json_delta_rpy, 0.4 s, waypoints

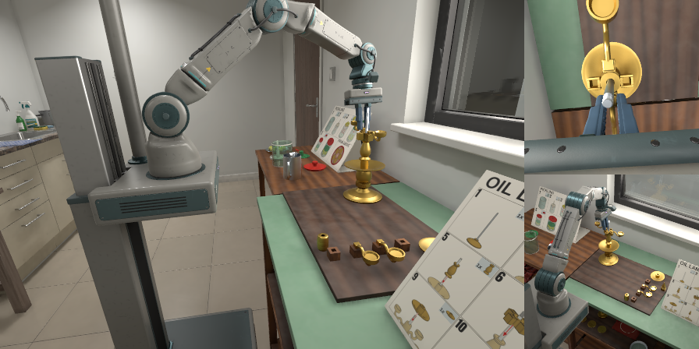R 673 99 261, 0 -17 -99, -100 2 0, 13. Base. Camera 223 -772 422, 10 94 -32, 99 -13 -6

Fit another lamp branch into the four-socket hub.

{"arm": {"position": {"x": 0.1, "y": 0.1, "z": -5.1}, "grip": 0.24}}
